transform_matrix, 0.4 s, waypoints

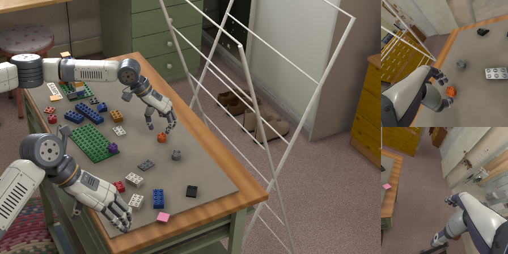R 616 -107 295, 0 0 -100, 100 0 0, 96, tips 15 -12 123, 21 106 124, 4 106 125, -13 107 122, -28 104 102. L 663 529 66, 0 -1 -100, -100 9 0, 40, tips 15 -19 124, 24 -75 125, 7 -74 125, -10 -40 66, -22 -39 60. Base. Camera 855 -947 1214, -5 79 -61, 100 9 4
right matrix: 0.000 1.000 0.000 0.616 1.000 0.000 -0.001 -0.107 -0.001 0.000 -1.000 0.295; gripper: 0.096; thumb: 0.015 -0.012 0.123; index: 0.021 0.106 0.124; middle: 0.004 0.106 0.125; ring: -0.013 0.107 0.122; little: -0.028 0.104 0.102
left matrix: -0.091 -0.996 -0.002 0.663 -0.996 0.091 -0.005 0.529 0.005 0.002 -1.000 0.066; gripper: 0.040; thumb: 0.015 -0.019 0.124; index: 0.024 -0.075 0.125; middle: 0.007 -0.074 0.125; ring: -0.010 -0.040 0.066; little: -0.022 -0.039 0.060
base: 0.000 0.000 0.000

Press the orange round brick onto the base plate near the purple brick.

right matrix: 0.000 1.000 0.000 0.615 1.000 0.000 0.000 -0.107 0.000 0.000 -1.000 0.295
left matrix: -0.081 -0.997 -0.001 0.669 -0.997 0.081 0.002 0.533 -0.002 0.001 -1.000 0.057; middle: 0.006 -0.074 0.125; little: -0.021 -0.039 0.059
